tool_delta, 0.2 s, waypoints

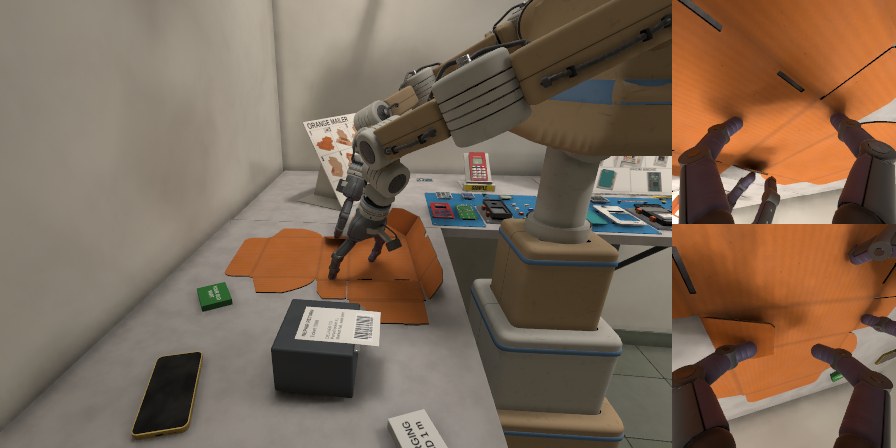R -2 374 842, -35 88 -32, 1 -34 -94, 56, tips 0 -36 135, 0 37 137. L 36 394 729, -22 94 27, -77 0 -64, 98, tips 0 60 146, 0 -54 146. Base. Camera 412, 0 38 93, 100 1 0

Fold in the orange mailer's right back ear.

R504503511500500500499t500502498i500500500 L508498509499502499499t500496501i500498501 B500499500
